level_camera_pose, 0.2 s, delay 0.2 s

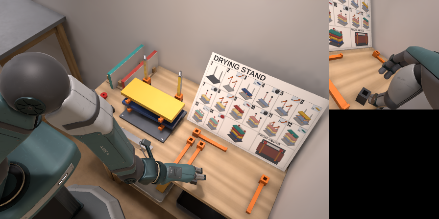R 85 779 334, 32 91 27, 94 -27 -20, 45, tips 15 17 125, 24 77 125, 6 77 126. Base. Camera 874, 0 79 61, 100 -1 0
R521695334532591527594473480045t500500500i500500500m500500500 B500500500

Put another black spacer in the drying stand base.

R524701329510595530595499470045
